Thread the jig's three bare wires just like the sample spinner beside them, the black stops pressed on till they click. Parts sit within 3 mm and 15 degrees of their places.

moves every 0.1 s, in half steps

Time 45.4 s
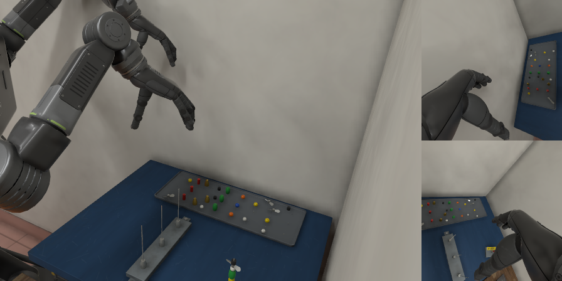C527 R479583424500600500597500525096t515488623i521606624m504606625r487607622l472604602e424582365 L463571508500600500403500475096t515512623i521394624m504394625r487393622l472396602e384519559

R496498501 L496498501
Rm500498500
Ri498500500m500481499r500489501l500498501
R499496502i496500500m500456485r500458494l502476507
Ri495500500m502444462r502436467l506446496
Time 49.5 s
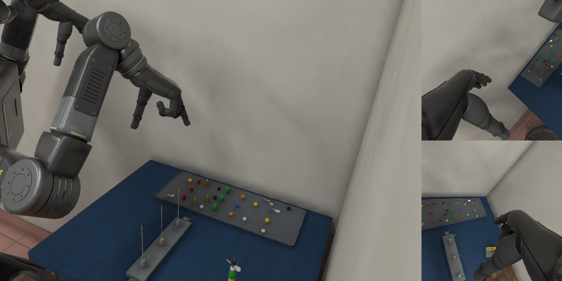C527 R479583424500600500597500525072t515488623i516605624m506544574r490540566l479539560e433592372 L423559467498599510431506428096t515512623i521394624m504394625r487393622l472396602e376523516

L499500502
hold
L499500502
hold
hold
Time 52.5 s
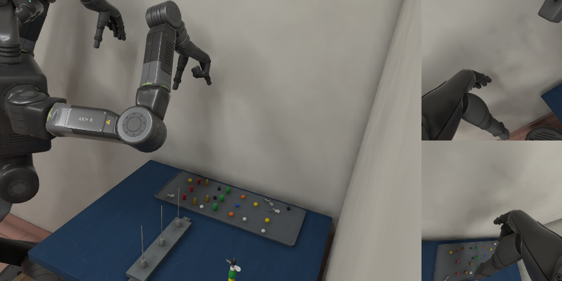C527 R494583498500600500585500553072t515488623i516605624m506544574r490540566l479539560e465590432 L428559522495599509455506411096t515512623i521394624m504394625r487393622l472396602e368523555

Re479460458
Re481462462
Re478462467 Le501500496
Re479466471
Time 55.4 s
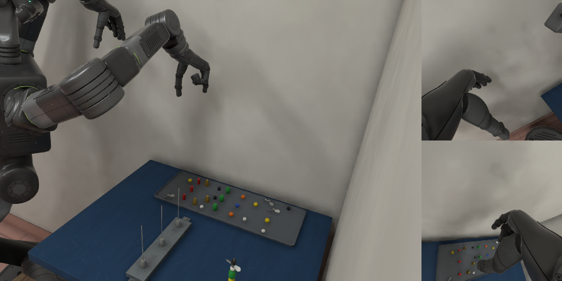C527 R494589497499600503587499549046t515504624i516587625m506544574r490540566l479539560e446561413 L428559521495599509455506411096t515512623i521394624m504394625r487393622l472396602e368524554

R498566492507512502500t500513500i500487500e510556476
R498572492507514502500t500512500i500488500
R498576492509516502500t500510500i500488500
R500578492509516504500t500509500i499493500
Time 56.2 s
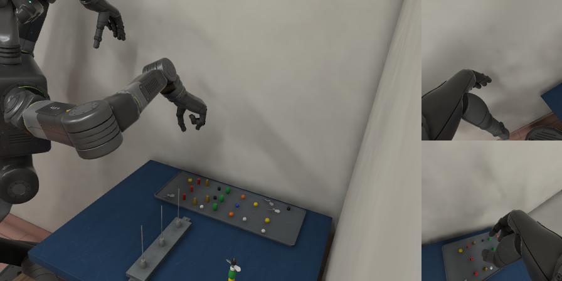C527 R494619493497599515595498531017t515523624i516568625m506543574r490540566l478539559e446579404 L428559521495599509455506411096t515512623i521394624m504394625r487393622l472396602e368524555

R498576492509516502500t500505499i500497499m501500500r500500499
R500578492509516504500t500500501i499501500m500500501r500500501l500500501
R499580490509516504500t500501500i500499500
R497578490509514502500t500505499i500495499m500500498r500500499l500500499
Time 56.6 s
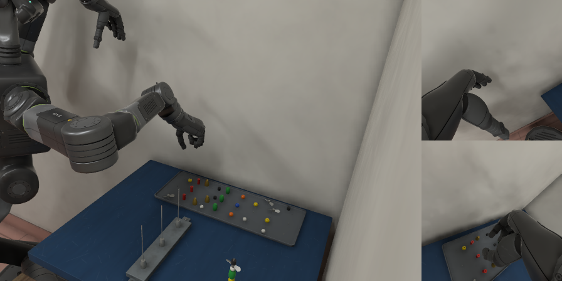C527 R494632492497598520598498522013t515527624i515566625m506543574r490540566l479539560e445586402 L428559521495599509455506411096t515512623i521394624m504394625r487393622l472396602e368524555

R497578490509514502500t500502499i500501500m500501500r500500499l501500500
R498576492509514502500t500499500r500499500
R498570492507514502500m500500501r500500501e498528494 Le503500495
R498560494507512502500t500498501e498526499
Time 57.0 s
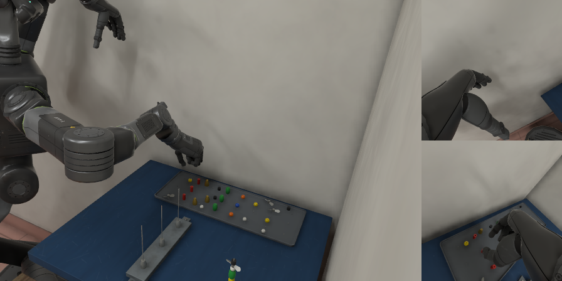C527 R494648490498596526599499512011t515528624i515566625m506544574r490540566l479539560e445591400 L428559521495599509455506411096t515512623i521394624m504394625r487393622l472396602e368524555

R500550494505510503500
R501538496504508501500
R499528498504506501500
R498520499502506499500
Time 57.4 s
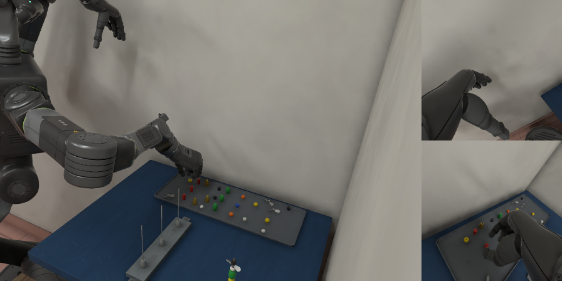C527 R494657489499595530600500506013t515527624i515566625m507544574r490540566l479539560e445594400 L428559521495599509455506411096t515512623i521394624m504394625r487393622l472396602e368524555

R498512499
hold
hold
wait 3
R499496504
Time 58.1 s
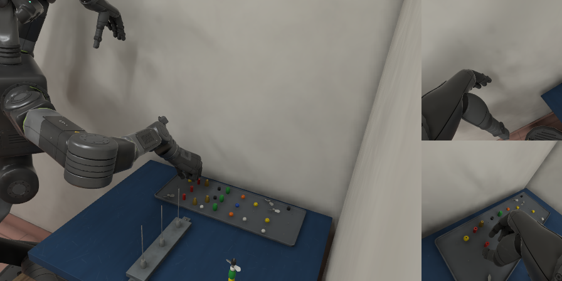C527 R494660489499595530600500504013t515527624i515566625m507544574r490540566l479539560e445594401 L428559521495599509455506411096t515512623i521394624m504394625r487393622l472396602e368524555

hold
R499496504
hold
hold
R504510499502500501500t500501500
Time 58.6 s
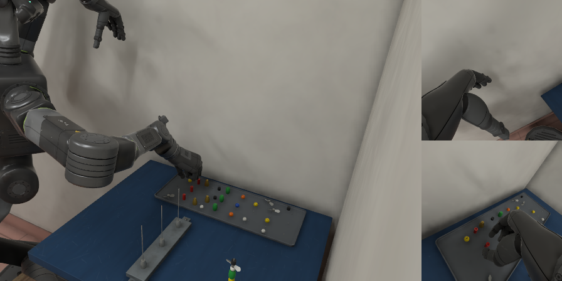C527 R494659489499595530600500504013t515527624i515566625m507544574r490540566l479539560e446594401 L428559521495599509455506411096t515512623i521394624m504394625r487393622l472396602e368524555

R509522495t500506499i500498500r500500499l500500499
R513530494t500502500i500500501r499500500l500499500
R512528497t500502499i499500500r499500500
R506528498t500505499i500495499m500500499r500500499l500500499
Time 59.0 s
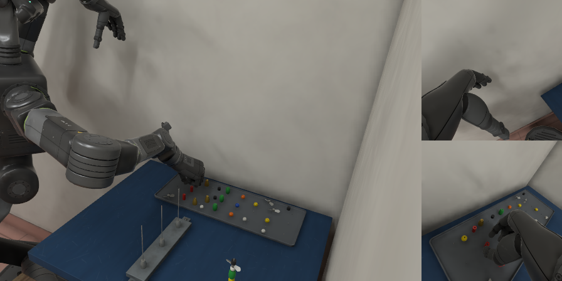C527 R496665488498595531600500504009t515530624i515566625m507543574r490540566l479539560e446594401 L428559521495599509455506411096t515512623i521394624m504394625r487393622l472396602e368524555

R502528499t500501500i500498500m499500500r501500500l500501500
R500524500t500504499i501495499m500500499r500500499l500500499
R499516502t500507498i501492498m500500497r500500497l500500497
Rt500497501i500501501m500500501r500500501l500500501
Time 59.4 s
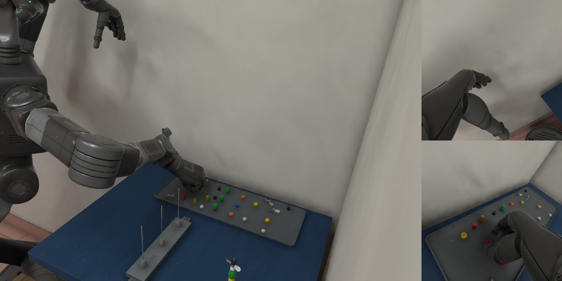C527 R496669488498595531600500504000t515536623i516559624m506543572r490540564l478539558e447595403 L428559521495599509455506411096t515512623i521394624m504394625r487393622l472396602e368524555

R498502501i499504501
Rt500492502r500500502l500500502
Rt500497500
Rt500499500
Rt500506500i500496500
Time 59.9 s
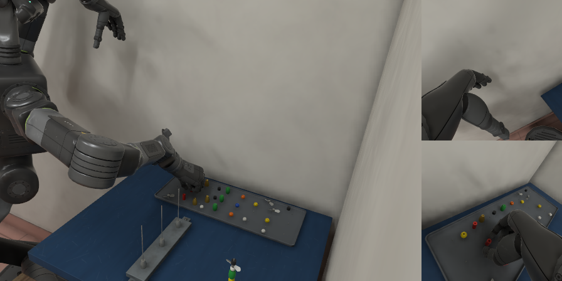C527 R496670488499595531600500504009t515529624i515564625m506543574r490540566l478539560e447595403 L428559521495599509455506411096t515512623i521394624m504394625r487393622l472396602e368524555

Rt500505500
Rt500505500i500496500
Rt500505500i501496500
Ri501496500
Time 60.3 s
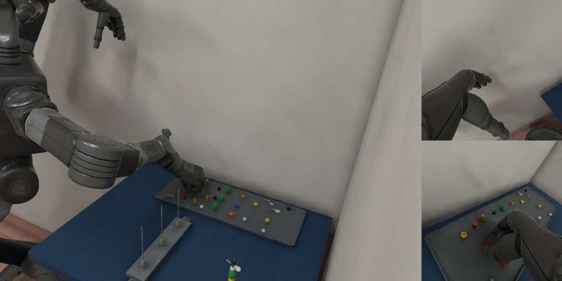C527 R496670488499595531600500504002t515534624i516560625m506543574r490540566l478539560e447595403 L428559521495599509455506411096t515512623i521394624m504394625r487393622l472396602e368524555

Rt500504500i501496500
Rt500501499i500499499
R499498502t500506498i500495498m500500498r500501499l501500499
Rt501507497i501493497m500500497r500500497l501500497
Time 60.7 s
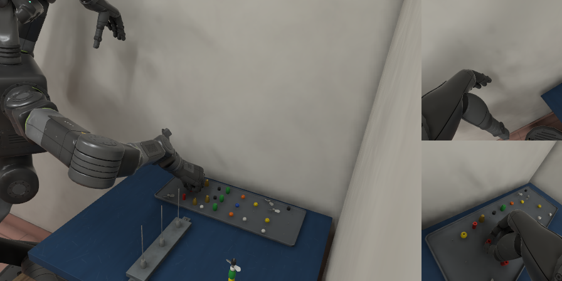C527 R496670488499595531600500504000t515537624i516558625m506543574r490540566l478539559e447595403 L428559521495599509455506411096t515512623i521394624m504394625r487393622l472396602e368524555

Ri501494498
Rt501506498m500500497r500500497
Rm500500497r500500497l501500498
Rm500500497l501500498
Rm500500497r500500497l500500498
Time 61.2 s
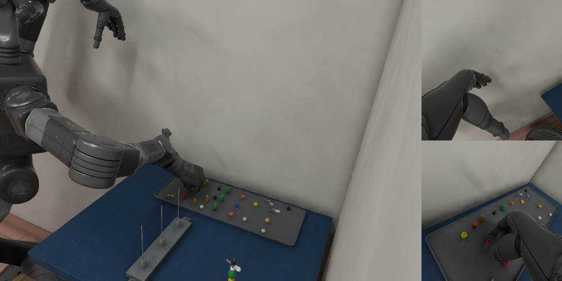C527 R496670488499595531600500504000t515537624i516558625m506544570r490540562l479539556e447595403 L428559521495599509455506411096t515512623i521394624m504394625r487393622l472396602e368524555

R498494501m500500497l500500498
R498484501
R496472495m500500497r500501498l500501498
R494460485500502500500
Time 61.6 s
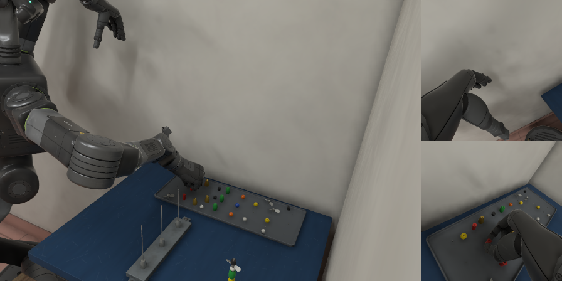C527 R496668488499595531600500504000t515537624i516558625m506544567r490540559l479539554e446595402 L428559521495599509455506411096t515512623i521394624m504394625r487393622l472396602e368524555

R488446466500506500500
R482430445500512500500m500501499r499501499l500501499
R475422430500516500500
R472416425500516500500
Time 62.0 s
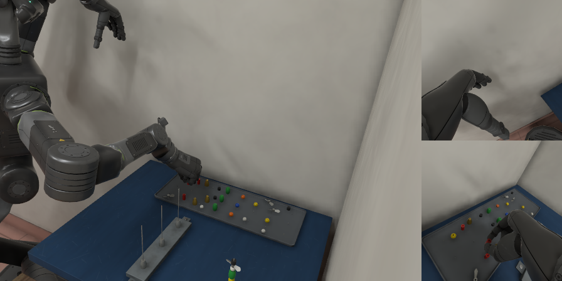C527 R494657480500595532600500498000t515537624i516558625m506544564r490541558l478541552e435597392 L428559521495599509455506411096t515512623i521394624m504394625r487393622l472396602e368524555

R471416423500516500500
R473418422498516501500
R473422421498518501500
R471428415498518501500
